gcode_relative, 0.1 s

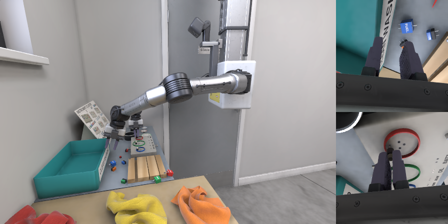R 618 26 910, -4 17 -98, -98 -20 0, 7. L 693 297 960, 33 8 -94, -92 -20 -34, 30. Base. Camera 412 1014 1292, -1 -98 -22, -100 1 -1

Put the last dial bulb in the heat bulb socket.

T1 G91 G1 X-0.1 Y0.1 Z-2.6 A0.0 B0.0 C0.0 S0.0
